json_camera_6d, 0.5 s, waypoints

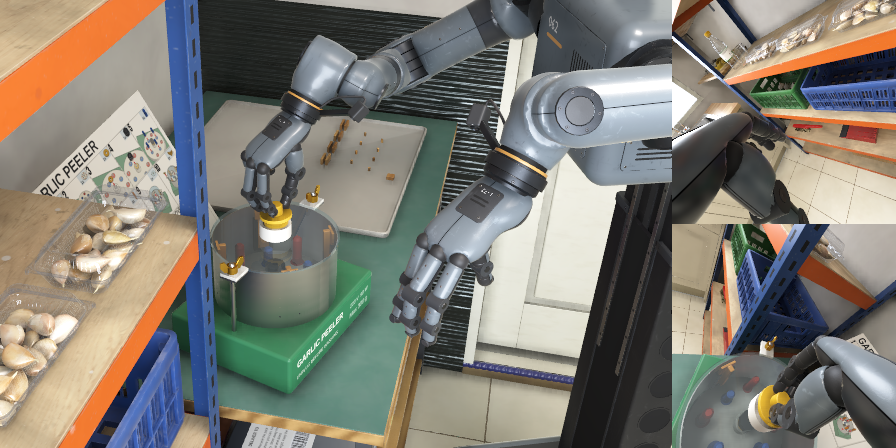R -91 -31 1365, -1 85 53, -79 32 -53, 12, tips 17 31 123, 25 58 124, 6 60 124, -13 42 57. L 117 76 949, -3 84 55, 77 -33 55, 96, tips 17 13 122, 29 -106 123, 6 -107 125, -18 -107 121. Base. Camera 958, 3 -84 -54
{"right": {"position": [-0.091, -0.031, 1.365], "rotation": [0.615, 0.425, -0.664, -0.788, 0.319, -0.526], "gripper": 0.012, "thumb": [0.017, 0.031, 0.123], "index": [0.025, 0.058, 0.124], "middle": [0.006, 0.060, 0.124], "ring": [-0.013, 0.042, 0.057]}, "left": {"position": [0.117, 0.076, 0.949], "rotation": [-0.639, -0.436, 0.634, 0.769, -0.331, 0.547], "gripper": 0.096, "thumb": [0.017, 0.013, 0.122], "index": [0.029, -0.106, 0.123], "middle": [0.006, -0.107, 0.125], "ring": [-0.018, -0.107, 0.121]}, "base": [0.000, 0.000, 0.000]}

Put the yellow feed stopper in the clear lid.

{"right": {"position": [-0.092, -0.021, 1.373], "rotation": [0.615, 0.426, -0.664, -0.789, 0.319, -0.526], "gripper": 0.002, "thumb": [0.017, 0.035, 0.122], "index": [0.025, 0.056, 0.123], "middle": [0.006, 0.058, 0.123], "ring": [-0.014, 0.043, 0.057]}, "left": {"position": [0.117, 0.076, 0.949], "rotation": [-0.639, -0.436, 0.634, 0.769, -0.331, 0.547], "gripper": 0.096, "thumb": [0.017, 0.013, 0.122], "index": [0.029, -0.106, 0.123], "middle": [0.006, -0.107, 0.125], "ring": [-0.018, -0.107, 0.121]}, "base": [0.000, 0.000, 0.000]}
